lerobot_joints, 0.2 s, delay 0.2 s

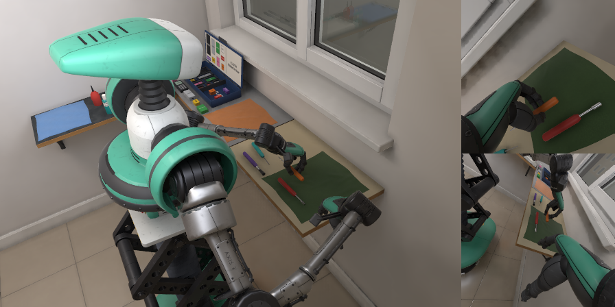R joints -7 52 11 117 87 -82 -58, 364 -291 113, 1 0 -100, 27 96 0, 96, tips 15 -12 123, 23 106 124, 6 106 125, -10 40 66, -21 39 60. L joints 34 21 -59 110 4 -88 61, 446 4 55, 0 0 -100, -100 0 0, 11, tips 15 -35 123, 24 -61 125, 6 -61 124, -10 -43 56, -22 -41 51. Torso joints 277. Base. Camera -101 -771 956, 29 71 -65, 88 -45 -10
{"right_j1.pos": -6.6, "right_j2.pos": 52.5, "right_j3.pos": 11.2, "right_j4.pos": 116.8, "right_j5.pos": 86.7, "right_j6.pos": -82.5, "right_j7.pos": -58.2, "right_grip.pos": 100, "right_thumb_x.pos": 15.2, "right_thumb_y.pos": -12.3, "right_thumb_z.pos": 123.0, "right_index_x.pos": 23.2, "right_index_y.pos": 105.5, "right_index_z.pos": 124.3, "right_middle_x.pos": 6.2, "right_middle_y.pos": 106.2, "right_middle_z.pos": 125.3, "right_ring_x.pos": -9.8, "right_ring_y.pos": 39.7, "right_ring_z.pos": 66.3, "right_little_x.pos": -21.4, "right_little_y.pos": 39.4, "right_little_z.pos": 59.7, "left_j1.pos": 34.3, "left_j2.pos": 20.9, "left_j3.pos": -58.6, "left_j4.pos": 109.6, "left_j5.pos": 3.9, "left_j6.pos": -87.7, "left_j7.pos": 60.6, "left_grip.pos": 12, "left_thumb_x.pos": 15.2, "left_thumb_y.pos": -34.9, "left_thumb_z.pos": 123.4, "left_index_x.pos": 23.5, "left_index_y.pos": -61.4, "left_index_z.pos": 124.8, "left_middle_x.pos": 5.9, "left_middle_y.pos": -61.2, "left_middle_z.pos": 124.2, "left_ring_x.pos": -10.0, "left_ring_y.pos": -42.9, "left_ring_z.pos": 56.0, "left_little_x.pos": -21.7, "left_little_y.pos": -41.4, "left_little_z.pos": 50.9, "t1.pos": 276.6, "forward.pos": 0.0, "left.pos": 0.0, "turn_left.pos": 0.0}

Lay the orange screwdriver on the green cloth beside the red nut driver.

{"right_j1.pos": -6.6, "right_j2.pos": 52.5, "right_j3.pos": 11.2, "right_j4.pos": 116.9, "right_j5.pos": 86.7, "right_j6.pos": -82.5, "right_j7.pos": -58.1, "right_grip.pos": 100, "right_thumb_x.pos": 14.9, "right_thumb_y.pos": -11.9, "right_thumb_z.pos": 123.1, "right_index_x.pos": 23.1, "right_index_y.pos": 105.7, "right_index_z.pos": 124.2, "right_middle_x.pos": 6.2, "right_middle_y.pos": 106.2, "right_middle_z.pos": 125.3, "right_ring_x.pos": -9.9, "right_ring_y.pos": 39.8, "right_ring_z.pos": 66.3, "right_little_x.pos": -21.3, "right_little_y.pos": 39.5, "right_little_z.pos": 59.6, "left_j1.pos": 34.5, "left_j2.pos": 10.6, "left_j3.pos": -63.7, "left_j4.pos": 99.3, "left_j5.pos": -2.0, "left_j6.pos": -86.4, "left_j7.pos": 65.0, "left_grip.pos": 0, "left_thumb_x.pos": 16.2, "left_thumb_y.pos": -47.5, "left_thumb_z.pos": 119.3, "left_index_x.pos": 22.3, "left_index_y.pos": -55.2, "left_index_z.pos": 122.7, "left_middle_x.pos": 5.6, "left_middle_y.pos": -55.0, "left_middle_z.pos": 121.5, "left_ring_x.pos": -10.2, "left_ring_y.pos": -43.2, "left_ring_z.pos": 55.8, "left_little_x.pos": -21.1, "left_little_y.pos": -40.8, "left_little_z.pos": 51.5, "t1.pos": 276.2, "forward.pos": 0.0, "left.pos": 0.1, "turn_left.pos": 0.0}
